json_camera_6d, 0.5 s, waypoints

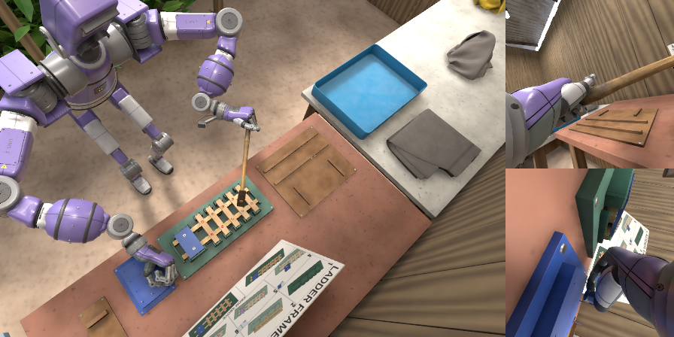R -266 355 858, 7 100 -1, 99 -7 12, 0, tips 17 40 106, 19 52 108, 6 44 70, -10 40 62. L 17 -121 1036, 62 67 42, -75 32 58, 0, tips 64 -97 79, 22 -37 62, 5 -41 52, -12 -41 48. Base. Camera 1770, 8 -42 -90
{"right": {"position": [-0.266, 0.355, 0.858], "rotation": [-0.118, 0.018, 0.993, 0.991, -0.070, 0.119], "gripper": 0.000, "thumb": [0.017, 0.040, 0.106], "index": [0.019, 0.052, 0.108], "middle": [0.006, 0.044, 0.070], "ring": [-0.010, 0.040, 0.062]}, "left": {"position": [0.017, -0.121, 1.036], "rotation": [-0.249, 0.672, -0.697, -0.747, 0.325, 0.580], "gripper": 0.000, "thumb": [0.064, -0.097, 0.079], "index": [0.022, -0.037, 0.062], "middle": [0.005, -0.041, 0.052], "ring": [-0.012, -0.041, 0.048]}, "base": [0.000, 0.000, 0.000]}

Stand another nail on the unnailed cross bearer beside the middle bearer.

{"right": {"position": [-0.265, 0.350, 0.847], "rotation": [-0.118, 0.018, 0.993, 0.991, -0.069, 0.119], "gripper": 0.000, "thumb": [0.018, 0.043, 0.104], "index": [0.020, 0.048, 0.105], "middle": [0.006, 0.044, 0.064], "ring": [-0.010, 0.041, 0.058]}, "left": {"position": [0.017, -0.121, 1.035], "rotation": [-0.247, 0.659, -0.710, -0.748, 0.336, 0.572], "gripper": 0.000, "thumb": [0.064, -0.096, 0.079], "index": [0.022, -0.039, 0.058], "middle": [0.005, -0.045, 0.052], "ring": [-0.012, -0.042, 0.046]}, "base": [0.000, 0.000, 0.000]}
